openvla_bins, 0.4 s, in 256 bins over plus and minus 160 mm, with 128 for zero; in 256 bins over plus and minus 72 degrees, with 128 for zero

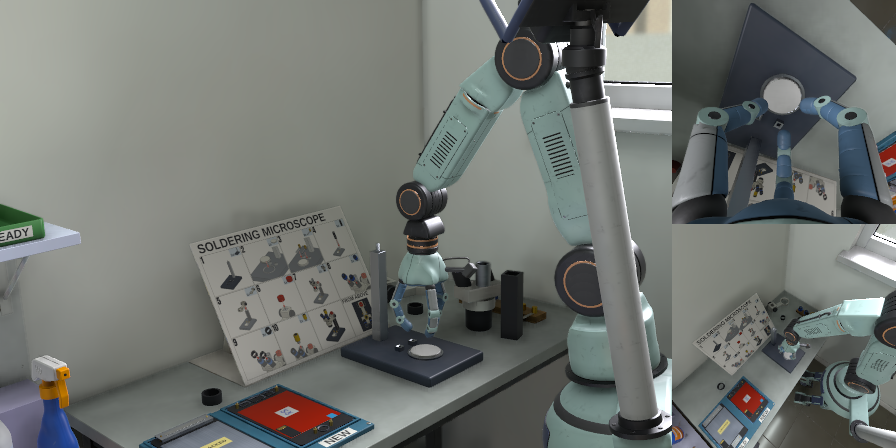R 171 196 1643, 4 97 24, -72 19 -67, 43, tips 0 -29 147, 26 15 147, -26 15 146. Base. Camera 673, -4 -97 -24

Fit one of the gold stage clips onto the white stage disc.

125 58 112 128 128 128 37 128 132 128 125 126 128 131 126 128 128 128 128
